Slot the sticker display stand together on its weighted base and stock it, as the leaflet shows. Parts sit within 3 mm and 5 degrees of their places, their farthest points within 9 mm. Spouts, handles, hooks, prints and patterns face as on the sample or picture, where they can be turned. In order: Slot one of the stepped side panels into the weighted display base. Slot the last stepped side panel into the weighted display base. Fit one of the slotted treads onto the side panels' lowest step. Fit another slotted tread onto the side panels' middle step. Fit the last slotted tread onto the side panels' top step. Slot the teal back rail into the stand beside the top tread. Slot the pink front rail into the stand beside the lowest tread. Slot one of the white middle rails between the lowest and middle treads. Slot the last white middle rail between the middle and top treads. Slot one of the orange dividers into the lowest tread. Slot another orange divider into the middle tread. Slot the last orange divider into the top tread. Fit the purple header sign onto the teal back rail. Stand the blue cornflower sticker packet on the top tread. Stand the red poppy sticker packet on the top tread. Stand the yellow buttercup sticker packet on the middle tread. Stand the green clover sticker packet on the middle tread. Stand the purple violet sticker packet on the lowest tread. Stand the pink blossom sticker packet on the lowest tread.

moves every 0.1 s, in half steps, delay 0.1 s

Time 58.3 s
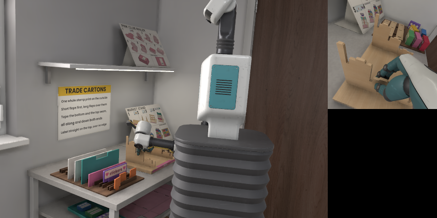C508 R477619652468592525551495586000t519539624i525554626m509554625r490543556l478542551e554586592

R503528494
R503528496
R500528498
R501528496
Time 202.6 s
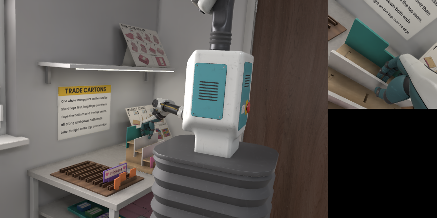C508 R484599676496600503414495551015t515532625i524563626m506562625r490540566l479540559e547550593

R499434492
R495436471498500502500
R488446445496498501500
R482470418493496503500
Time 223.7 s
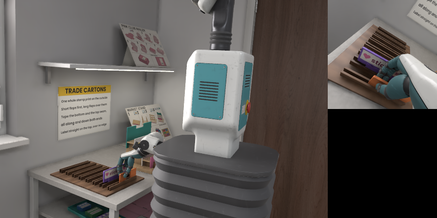C508 R463625586482598492417489554006t515541624i524562625m506561626r490540566l478540559e559586534

Rt501512495i499492498m500492497r500500497l501500497
Rt502514495i499492498m500492497
R498496498i499494498r500500497l501500497
R498488498r500500497
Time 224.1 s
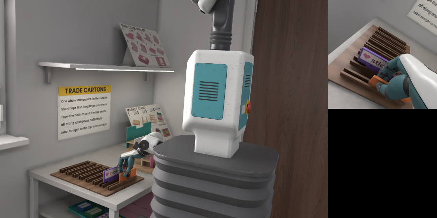C508 R463625586481598492417489554001t515542623i523559625m506558625r490540564l479540557e559586534

R500480498t501513495r500500497l500500498
R500470498r500500497l500500498
R500466498
R498464498r500501497l500501498
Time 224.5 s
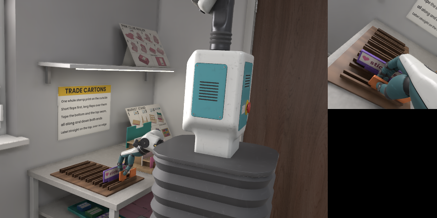C508 R463622586482598491417489554001t515543623i523559625m506558625r490540560l479540554e559586534

R500470498
R500480498
Rr500501499l500501499
hold
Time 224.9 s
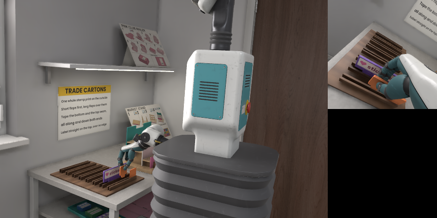C508 R463616586481598492417489554001t515543623i523559625m506558625r490540557l478541552e559586535

hold
Rr500501499l500500499
R498498498
R496500499
hold
R498498498
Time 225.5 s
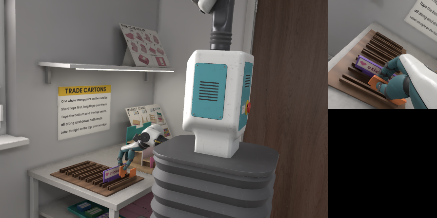C508 R463617586482598492417489554001t515543623i523559625m506558625r490542556l478541551e559586535

hold
hold
R500482500
R501462504500502500500
R508442522502512502500
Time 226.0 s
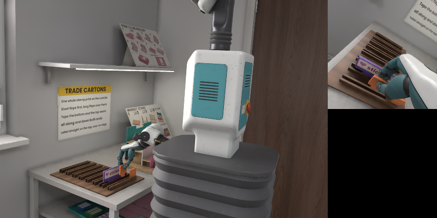C508 R463616586482598491417489554001t515543623i523559625m506558625r490542556l478541551e558586535

R517438540504524503500
R524444559506532503500
R526456568506536503500
R528464570506538503500
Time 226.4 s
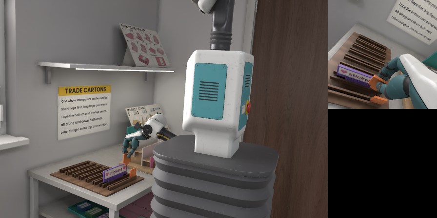C508 R467603596478598497428486568001t515543623i523559625m506558625r490542556l478541551e560585541

R528466570506540503500
R526466570506540501500
R526466570506538501500
R528468570506538501500
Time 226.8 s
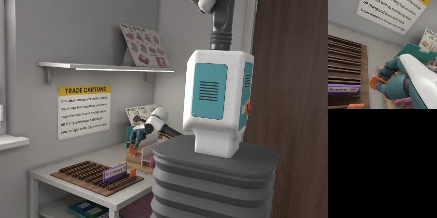C508 R473597612477597507450482585001t515543623i523559625m506558625r490542556l478541551e562583550

R528472570506540503500
R528476570508540501500
R526480570508538501500
R526482570506538499500
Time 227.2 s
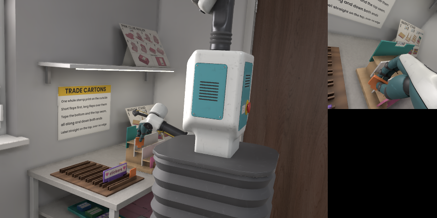C508 R479592627479596517476478594001t515543623i523559625m506558625r490542556l478541551e562580559

R526486570506540499500
R526492570506540499500
R526496570506540499500
R526498570506538499500
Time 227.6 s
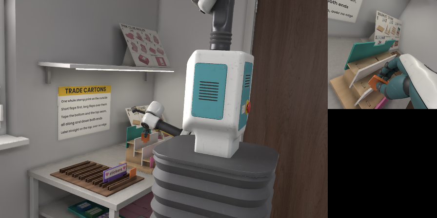C508 R484590643485595526504474596001t515543623i523559625m506558625r490542556l478541551e557576565

R526500570509538497500
R526500570509540497500
R524502569506538499500
R513516563504532499500
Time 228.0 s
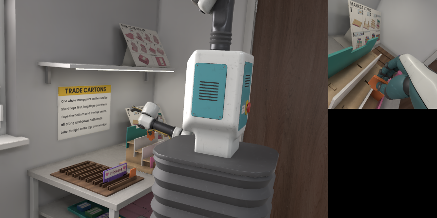C508 R490590659495594534530469590001t515543623i523559625m506558625r490542556l478541551e549573571

R501530551504524499500
R490536531504514499500
R487532514
R491518503
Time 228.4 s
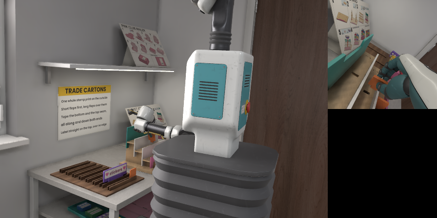C508 R490597669501593536543467584001t515543623i523559625m506558625r490542556l478541551e538568574

Rt500512495i500494498r499501500
hold
hold
hold
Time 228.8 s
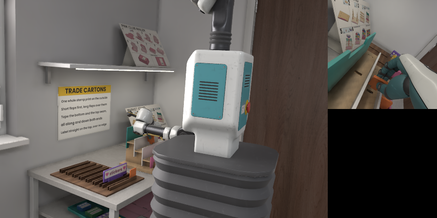C508 R489599669500593536543467584001t515543623i524559625m506559625r490543556l478541551e536568573

hold
R500494498
R503494496
R503494496
hold
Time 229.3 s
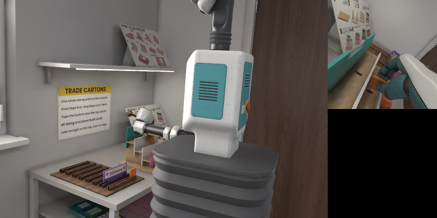C508 R489599669500593536543467584001t515543623i524559625m506559625r489543556l478541551e536568573

hold
R498500500500504500500
R496506501500506500500
R496512499
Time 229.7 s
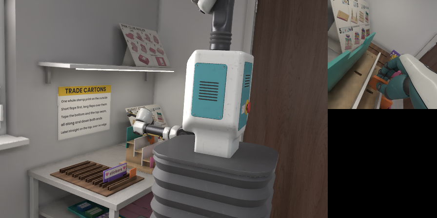C508 R489599669501593536544467583001t515543623i524559625m506559625r489543556l478541551e535568573

R498514498
R501510496
R501502496
R501500494
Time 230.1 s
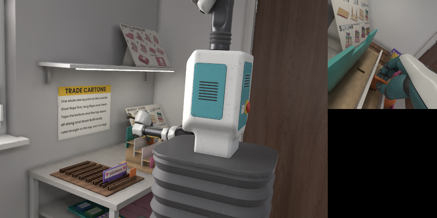C508 R489602669501593536545467583001t515543623i524559625m506559625r489543556l478541551e533567573

R499500494
R497498491
R497498493498500502500
R500496498491500504500
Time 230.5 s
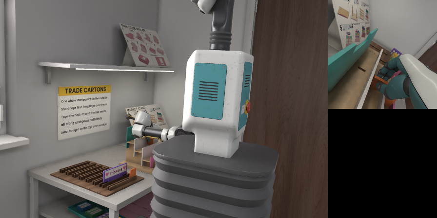C508 R488603669501593536545467583001t515543623i524559625m506559625r489543556l478541551e533568572

R505496505484500509500
R508496510479500513500
R510496510479500513500
R508498510482500511500
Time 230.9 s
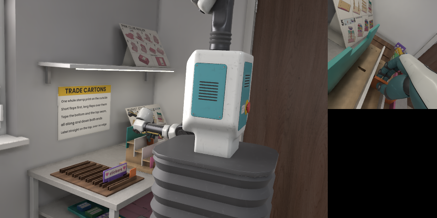C508 R489603670495597525547480586001t515542623i524559625m506558625r489543556l478541551e534566575

R507500507486500508500
R506500503491500504500
R502496500t501512496
hold
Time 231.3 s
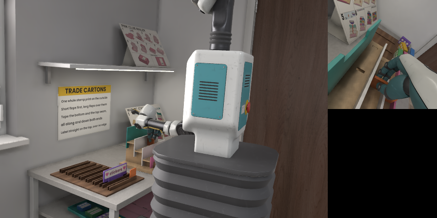C508 R490604671490598516548490587001t515542623i524559625m506559625r489543556l478541551e535563578

hold
R500502498498500500500t502515494i498493498m499491496
R502510500496500501500t503520491i498491497m499489495
R502514500
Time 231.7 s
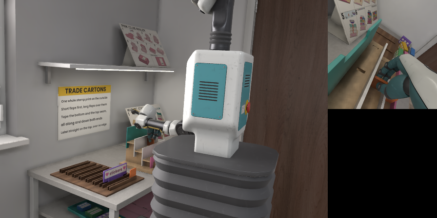C508 R490605671490598515548491587001t515543624i524559625m506558625r489543556l478541551e534563579

R502514498t502520491i498490496
R501514496
R501512496
R501504496
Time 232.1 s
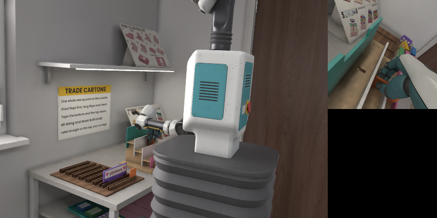C508 R490606672489598515548492588000t515543623i523559625m506558625r489543556l478541551e533562579

R501496496
R501496496
R501496496
hold
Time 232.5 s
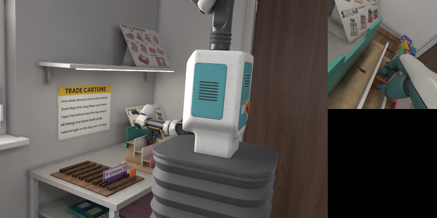C508 R490605672490598514548492588000t515543623i523559625m506558625r489543556l478541551e534562579

hold
hold
hold
R501496496
hold
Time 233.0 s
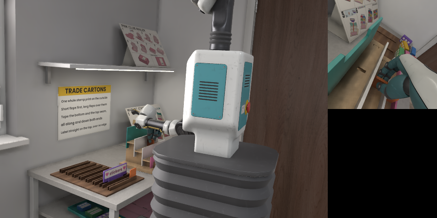C508 R490605672490598514548492588000t515543623i523559625m506558625r489543556l478541551e534563579

Rt501515494i499492497m500491496
R502496498t500505498i500497499m500497499
R504496503t500499500i500501500m500501500
Rt500497500i500503500m500503500
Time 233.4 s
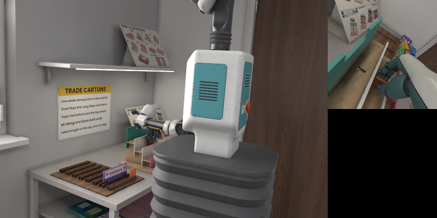C508 R490605672490598514548492588002t515542624i523559625m506558625r489543556l478541551e534563579

Rt500497500i500504500m500504500
hold
Rt500495500i500499500m500499500r500499501l500499501
Rt500495500i500497500m500499500r500498504
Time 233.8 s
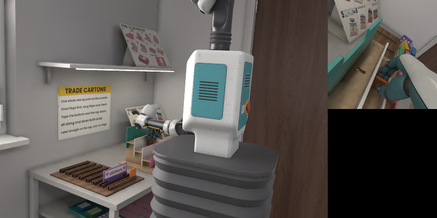C508 R490605672490598514548492588009t515539624i523563625m506562625r489543556l478541551e534562579

Rt500495500i500498500r500499503l501498505
Rr500499507l501499504
R501496494
R499496494r500499505l501500502
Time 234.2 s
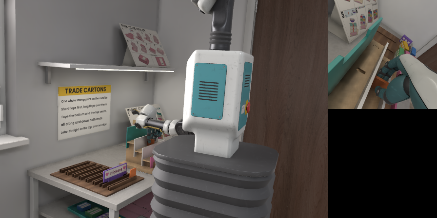C508 R490605672490598514548492588013t515533624i523561625m506561625r490541562l478539555e534562579

R499496492r500500502
R499494494l500500502
Rr500500501l500500502
hold
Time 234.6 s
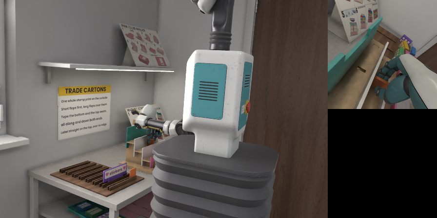C508 R490605671490598514548492588013t515533624i523561625m506561625r490540566l478539557e534563579

R502496498l501500502
R504496501
hold
R502496500
hold
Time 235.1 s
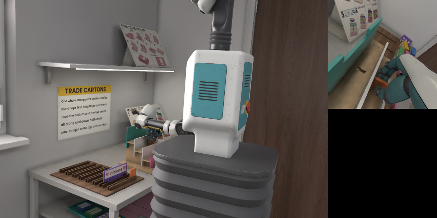C508 R490605672490598514548492588013t515533624i523561625m506561625r490540566l479539560e534562579

hold
R501480496
R503462494
R514444490
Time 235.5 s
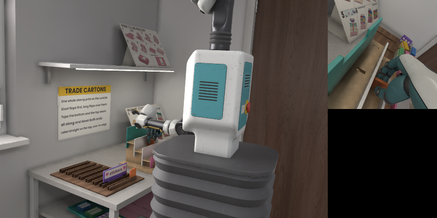C508 R490604672490598514548492588013t515533624i523561625m506561625r490540566l479539560e534562579

R526438482498498500500
R519444471498490500500
R503462460498480500500
R489484449498470500500
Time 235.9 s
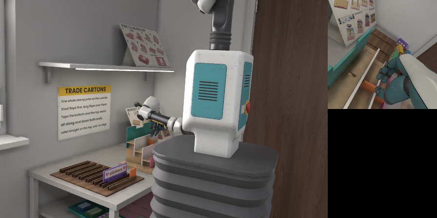C508 R493593669489599513545493589013t515533624i523561625m506561625r490540566l479539560e541563581

R484498444498466502500
R482506440498462502500
R482506440498462502500
R482508440498462502500
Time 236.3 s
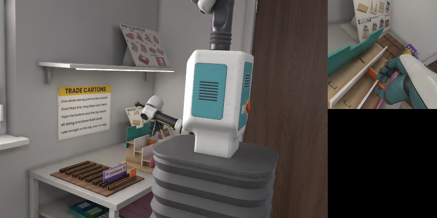C508 R490593658486599509523494597013t515533624i523561625m506561625r490540566l479539560e552567579

R480508440498462502500
R480510442498462502500
R482510442498462500500
R482512442498462500500
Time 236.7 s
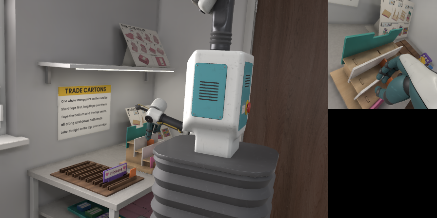C508 R486595646484599504496495600013t515533624i523561625m506561625r490540566l479539560e561570575

R480514440498462502500
R480516440498462502500
R480518440498460500500
R480518442498462500500
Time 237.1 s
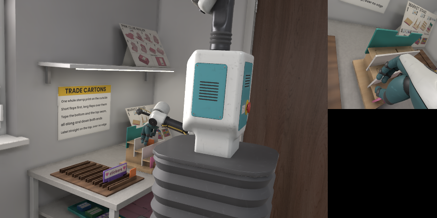C508 R483599633484599498469496595013t515533624i523561625m506561625r490540566l479539560e567572572

R480520442498462500500
R480522442498462500500
R480524442498462500500
R478524441498462500500
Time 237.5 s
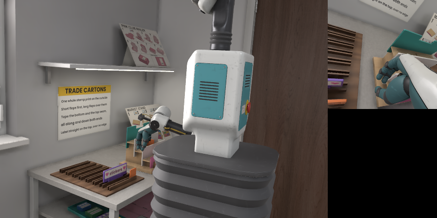C508 R479603621486599493444498583013t515533624i523561625m506561625r490540566l479539560e570574568

R480526440496462499500
R480526440496462499500
R481528446498464500500
R485530461500474500500
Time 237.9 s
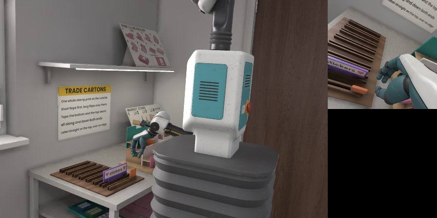C508 R475609609489599487423500564013t515533624i523561625m506561625r490540566l479539560e569577562

R492530478500486500500
R497518491
hold
hold
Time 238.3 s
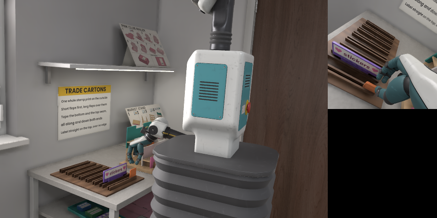C508 R473615603491599486416500554013t515533624i523561625m506561625r490540566l479539560e568579558

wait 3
R498498500
hold
hold
R498498498
hold
R498500498
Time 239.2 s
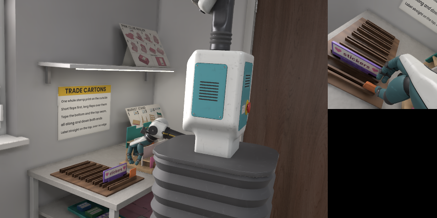C508 R473615603491599486416500554013t515533624i523561625m506561625r490540566l479539560e568579558

R498510498
R498522498500500502500
R498532498
R498538498
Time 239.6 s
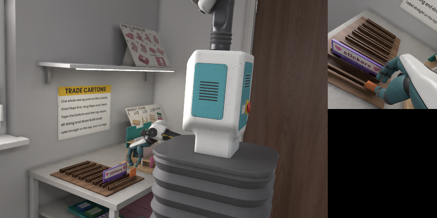C508 R473619603490598486416499554013t515533624i523561625m506561625r490540566l479539560e567580557

R498532498
R498520498
R500508500
hold
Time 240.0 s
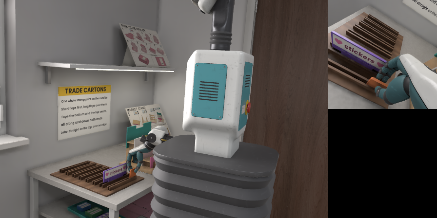C508 R473625603490598485416499554013t515533624i523561625m506561625r490540566l479539560e566581555

hold
Rt500503500i500497500m500496500
hold
Ri500496500m500495500
Rt500503500i500496500m500495500
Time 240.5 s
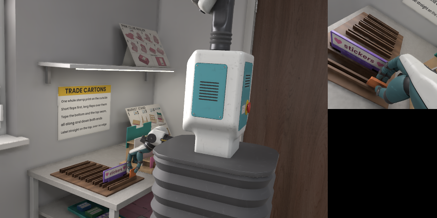C508 R473625603490598486416499554008t515535624i523559625m506558625r490540566l479539560e566581555

R498498498i500496500m500495500
Rt500501501i500496500m500497500
Rt500498500m500501499
Rt501506498i500499499m500497498r500500499l500500499
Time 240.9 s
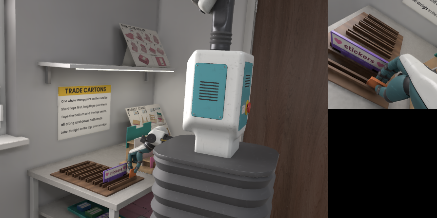C508 R473625603490598486416499554004t515536624i524555625m506554626r490540566l479539560e566581555

Rt501513496i499498499m500495498r500500497l500500497
Rt502517494i499496498m499492497
Rt501515495i498494498r500500497l501501497
Ri498492497m499491496r500500497
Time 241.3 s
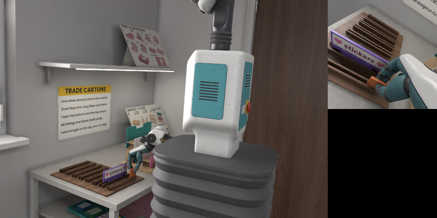C508 R473625603490598486416499554001t515538624i524555625m507554625r490540564l478539557e566581555

Rr500500497l501501498
Ri499493497r500500497l500500498
hold
Ri499494498r500501497l500500498
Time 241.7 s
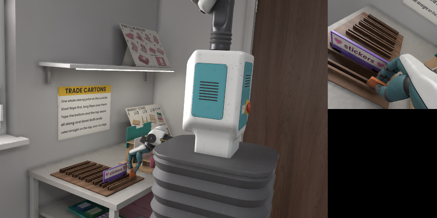C508 R473625603490598486416499554001t515537624i523554625m506553625r490540560l479540554e566581555

hold
hold
R500496498r500501498l500501498
R500490498
R500480498
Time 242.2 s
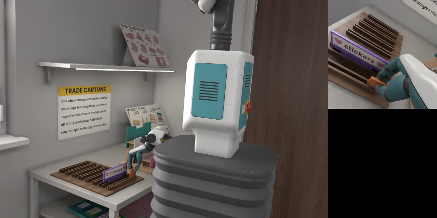C508 R473625603490598486416499554001t515538624i523554625m506553625r490541558l478541552e566581555

R498470498r500502499
R500464498
R500464498
R500470498
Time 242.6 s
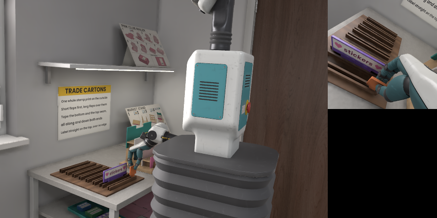C508 R473620603490598486416499554001t515538624i523554625m506553625r490543556l478541551e567580556

R498480498
hold
hold
hold
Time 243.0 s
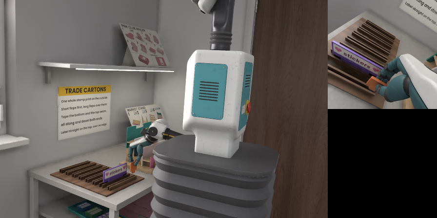C508 R473617603490598486416499554001t515538624i523554625m506553625r490543556l478541551e568579558

R500482502500502500500
R502466511500508500500
R505452529504518503500
R508446548506530503500
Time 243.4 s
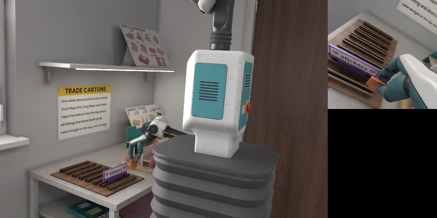C508 R473612605489598486418499557001t515538624i523554625m506553625r490543556l478541551e568579560

R510442559506536503500
R510442559506538503500
R510442559508538503500
R508440558508538503500
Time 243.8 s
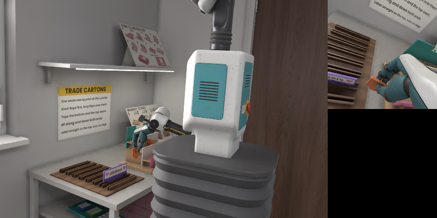C508 R475601618484598494435494576001t515538624i523554625m506553625r490543556l478541551e569575566

R508442558508538503500
R508446558508536503500
R510452559508536501500
R510456559508538501500
